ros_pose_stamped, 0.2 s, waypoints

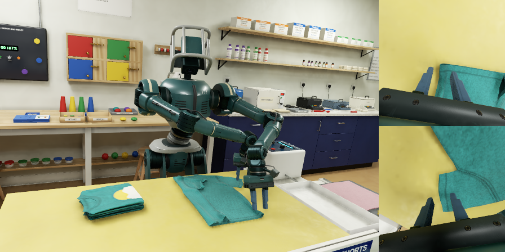R 345 203 833, -9 4 -99, -46 -89 0, 36. L 597 124 836, 35 -2 -94, -5 -100 0, 37. Base. Camera 1376 -528 1368, -90 37 -23, 37 93 8
right_pose: {position: {x: 0.3452, y: 0.2034, z: 0.8333}, orientation: {x: -0.970, y: 0.239, z: 0.050, w: 0.011}}
right_gripper: {position: 0.0357}
left_pose: {position: {x: 0.5968, y: 0.1236, z: 0.8364}, orientation: {x: 0.984, y: -0.027, z: 0.176, w: 0.004}}
left_gripper: {position: 0.0372}
base: {forward: 0.0000, left: 0.0000, turn_left: 0.000}

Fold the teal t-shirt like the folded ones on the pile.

right_pose: {position: {x: 0.3462, y: 0.2038, z: 0.8173}, orientation: {x: -0.969, y: 0.241, z: 0.053, w: 0.012}}
left_pose: {position: {x: 0.5972, y: 0.1227, z: 0.8214}, orientation: {x: 0.984, y: -0.027, z: 0.176, w: 0.004}}
base: {forward: 0.0000, left: -0.0001, turn_left: 0.000}
